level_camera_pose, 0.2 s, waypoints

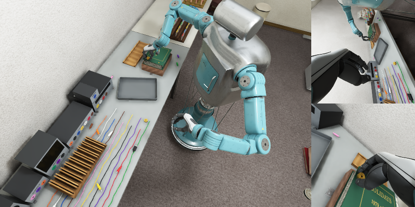R -5 982 1078, 0 100 -1, -89 0 46, 17, tips 16 31 124, 24 61 125, 6 64 124. L 139 809 414, -67 73 12, 5 21 -98, 15, tips 15 -32 125, 24 -62 125, 6 -62 126. Base. Camera 1110, 4 83 55, 100 -5 0
R499745520500600499411500546017t500500500i500500500m500500500 L535702354433573512505521402015t500500500i500500500m500500500 B500500500

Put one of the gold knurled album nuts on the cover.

R499746520500600500449500586003t501511497i499495498m500493498 L535702354432573512505521402015
